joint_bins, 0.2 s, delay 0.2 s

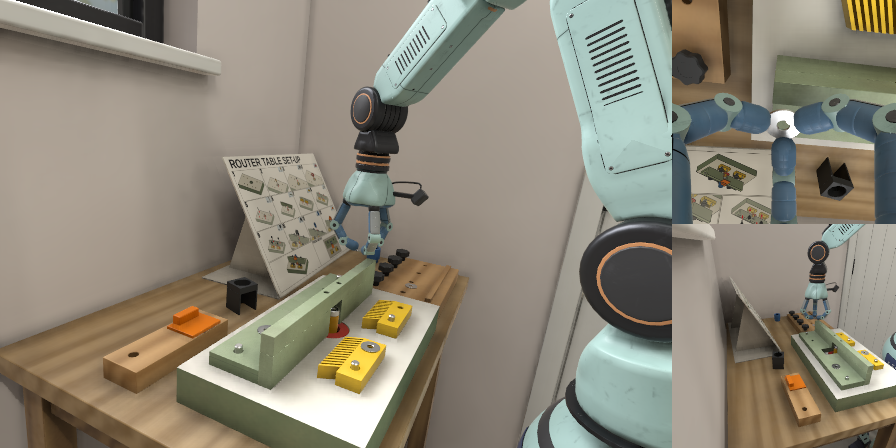R joints 32 7 116 7 48 -97, 326 -211 98, -1 -1 -100, 50 87 -1, 18, tips 0 -19 132, 15 8 132, -14 8 132. Torso joints 171. Base. Camera 167 481 312, 29 -93 -23, -94 -32 10

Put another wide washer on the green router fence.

115 134 130 126 118 147 7 128 128 128 128 128 128 128 128 128 128 128 128 128
